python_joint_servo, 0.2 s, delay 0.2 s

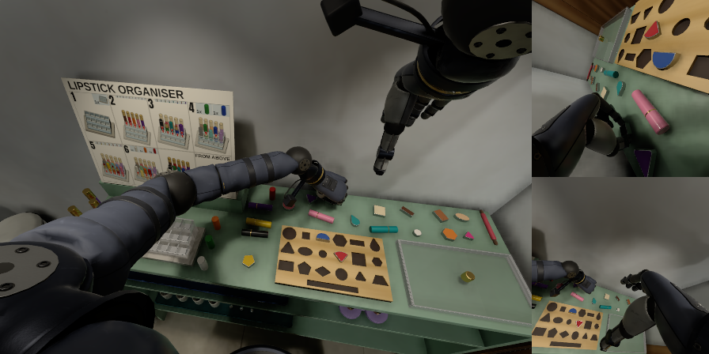R joints 147 19 -114 116 100 -67 91, 441 -13 415, 0 0 -100, 100 0 0, 96, tips 15 -12 123, 21 106 124, 4 106 125, -13 107 122, -28 104 102. L joints 51 22 -66 70 77 -46 -70, 617 33 15, 40 -3 -92, 6 100 0, 9, tips 15 -28 125, 15 -61 126, 7 -44 74, -10 -40 65, -21 -39 59. Torso joints 753. Base. Camera 121 32 642, 60 27 -75, 41 -91 0
right.servo_j([2.563, 0.328, -1.993, 2.017, 1.754, -1.163, 1.581])
right.gripper.move(0.096)
right.move_thumb(0.015, -0.012, 0.123)
right.move_index(0.021, 0.106, 0.124)
right.move_middle(0.004, 0.106, 0.125)
right.move_ring(-0.013, 0.107, 0.122)
right.move_little(-0.028, 0.104, 0.102)
left.servo_j([0.895, 0.389, -1.150, 1.216, 1.347, -0.799, -1.229])
left.gripper.move(0.009)
left.move_thumb(0.015, -0.028, 0.125)
left.move_index(0.015, -0.061, 0.126)
left.move_middle(0.007, -0.044, 0.074)
left.move_ring(-0.010, -0.040, 0.065)
left.move_little(-0.021, -0.039, 0.059)
torso.move(0.753)
base.move(0.000, 0.000, 0.000)

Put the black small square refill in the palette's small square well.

left.servo_j([0.896, 0.407, -1.154, 1.256, 1.317, -0.798, -1.184])
left.gripper.move(0.000)
left.move_thumb(0.016, -0.034, 0.124)
left.move_index(0.016, -0.056, 0.125)
left.move_middle(0.007, -0.044, 0.069)
left.move_ring(-0.010, -0.040, 0.061)
left.move_little(-0.021, -0.040, 0.056)
